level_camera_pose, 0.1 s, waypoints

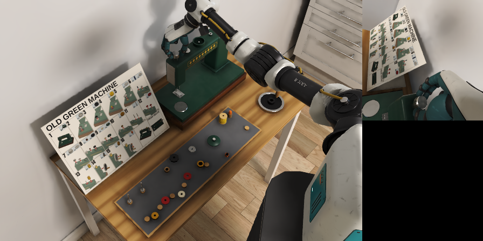R -16 941 1028, 0 100 0, -100 0 -8, 22, tips 15 28 125, 24 65 126, 7 66 126, -10 40 66, -21 39 60. Base. Camera 1222, 0 80 61, 100 0 0
R496735507500600500400500492022t500500500i500500500m500500500r500500500l500500500 B500500500

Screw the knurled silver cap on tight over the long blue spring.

R496735507500600500400500491007t500506498i499498499m500497499l500500498
